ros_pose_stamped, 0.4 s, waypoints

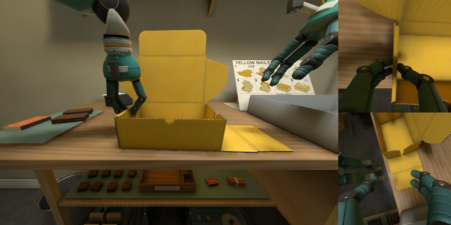R 450 -248 174, 2 50 -86, 96 -26 -12, 69, tips 0 -44 146, 12 43 147, -12 43 147. L 510 115 77, 15 0 -99, -6 -100 -1, 4, tips 0 12 145, 12 -10 146, -12 -10 147. Base. Head 0 17. Camera 195 0 169, 96 0 -30, 0 -100 0
right_pose: {position: {x: 0.4498, y: -0.2480, z: 0.1743}, orientation: {x: -0.776, y: -0.575, z: -0.164, w: 0.202}}
right_gripper: {position: 0.0695}
right_thumb: {thumb_x: 0.0000, thumb_y: -0.0437, thumb_z: 0.1455}
right_index: {index_x: 0.0115, index_y: 0.0429, index_z: 0.1468}
right_middle: {middle_x: -0.0115, middle_y: 0.0429, middle_z: 0.1465}
left_pose: {position: {x: 0.5105, y: 0.1148, z: 0.0765}, orientation: {x: -0.997, y: 0.030, z: -0.075, w: 0.001}}
left_gripper: {position: 0.0044}
left_thumb: {thumb_x: 0.0000, thumb_y: 0.0116, thumb_z: 0.1451}
left_index: {index_x: 0.0115, index_y: -0.0101, index_z: 0.1458}
left_middle: {middle_x: -0.0115, middle_y: -0.0097, middle_z: 0.1467}
base: {forward: 0.0000, left: 0.0000, turn_left: 0.000}
head: {pan: -0.002, tilt: 0.300}

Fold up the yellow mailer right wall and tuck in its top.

right_pose: {position: {x: 0.4264, y: -0.2395, z: 0.1521}, orientation: {x: -0.926, y: -0.265, z: -0.083, w: 0.257}}
right_gripper: {position: 0.0691}
right_thumb: {thumb_x: 0.0000, thumb_y: -0.0438, thumb_z: 0.1455}
right_index: {index_x: 0.0115, index_y: 0.0425, index_z: 0.1472}
right_middle: {middle_x: -0.0115, middle_y: 0.0427, middle_z: 0.1469}
left_pose: {position: {x: 0.5109, y: 0.1151, z: 0.0759}, orientation: {x: -0.997, y: 0.029, z: -0.075, w: 0.001}}
left_gripper: {position: 0.0000}
left_thumb: {thumb_x: 0.0000, thumb_y: -0.0183, thumb_z: 0.1256}
left_index: {index_x: 0.0115, index_y: 0.0133, index_z: 0.1339}
left_middle: {middle_x: -0.0115, middle_y: 0.0135, middle_z: 0.1335}
base: {forward: 0.0009, left: -0.0003, turn_left: 0.000}
